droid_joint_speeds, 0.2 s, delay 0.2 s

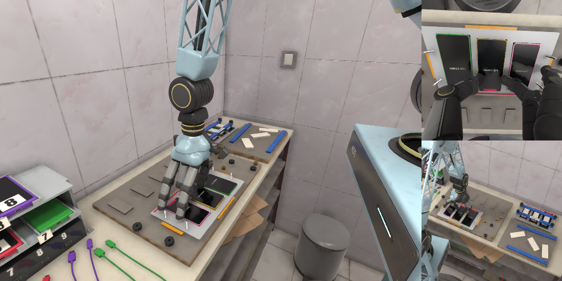R joints 3 35 -2 131 5 15 -89, 534 -39 51, -1 0 -100, 18 98 0, 32, tips 0 -27 174, 30 107 170, 0 28 178, -30 107 170. Torso joints 480. Camera 309 418 447, 33 -84 -43, -93 -37 1

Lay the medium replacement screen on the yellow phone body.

[-0.07, -0.03, -0.09, -0.10, 0.13, 0.13, -0.14, 0.89, 0.000, 0.000, 0.000, 0.000, 0.000, 0.000, 0.000, 0.000, 0.000, 0.000, -0.005, 0.001, 0.000]
